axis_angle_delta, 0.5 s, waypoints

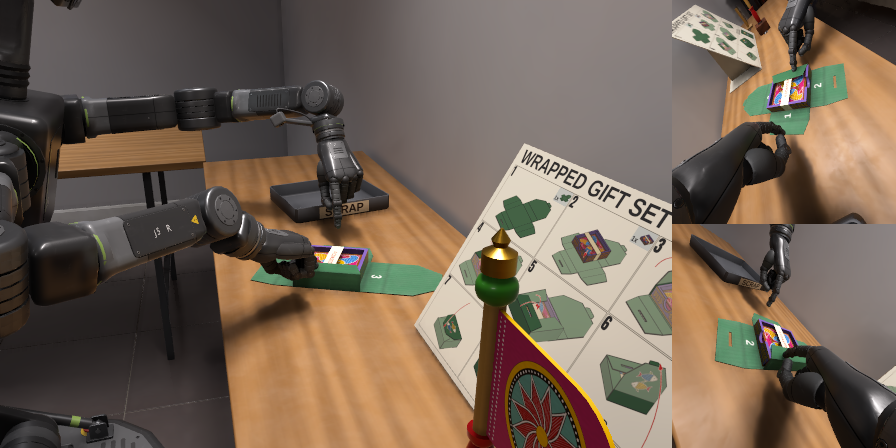R 485 -275 782, 21 11 -97, 88 42 24, 0, tips 33 78 95, 31 112 120, 5 40 64, -10 38 59, -22 37 55. L 635 -19 815, -1 14 -99, -9 99 14, 0, tips 33 -78 95, 29 -109 121, 6 -40 64, -10 -38 58, -22 -37 55. Base. Camera 299 -1103 1211, 28 89 -35, 95 -31 -2

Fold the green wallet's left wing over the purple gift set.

right position: 0.0 -0.2 -0.6; rotation: -0.54 0.82 -0.20 1.6; thumb: 0.0 0.1 0.0; index: -0.4 -0.9 0.3; middle: 0.0 0.0 0.0; ring: 0.0 0.0 0.0; little: 0.0 0.0 0.1
left position: 0.8 0.9 -1.7; rotation: 1.00 0.07 0.06 1.7; thumb: 0.0 0.0 0.0; index: 0.1 0.0 0.1; middle: 0.0 0.0 0.1; ring: 0.0 0.0 0.0; little: 0.0 0.0 0.1
base: 0.0 0.0 0.0
